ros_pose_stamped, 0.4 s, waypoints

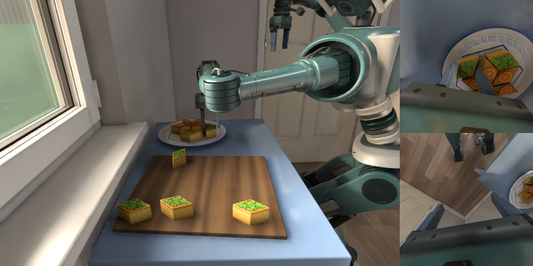R 337 -105 1068, 0 0 -100, 0 100 0, 110. L 426 272 816, 0 0 -100, 77 63 0, 46. Base. Camera -118 964 1163, 60 -69 -40, -77 -64 -5
right_pose: {position: {x: 0.3366, y: -0.1049, z: 1.0676}, orientation: {x: 0.000, y: -1.000, z: 0.000, w: 0.000}}
right_gripper: {position: 0.1100}
left_pose: {position: {x: 0.4257, y: 0.2722, z: 0.8158}, orientation: {x: 0.429, y: 0.903, z: -0.001, w: 0.003}}
left_gripper: {position: 0.0464}
base: {forward: 0.0000, left: 0.0000, turn_left: 0.000}

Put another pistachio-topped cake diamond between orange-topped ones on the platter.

right_pose: {position: {x: 0.3364, y: -0.1050, z: 1.0677}, orientation: {x: 0.000, y: -1.000, z: 0.000, w: 0.000}}
left_pose: {position: {x: 0.3960, y: 0.2470, z: 0.8358}, orientation: {x: 0.429, y: 0.904, z: -0.001, w: 0.002}}
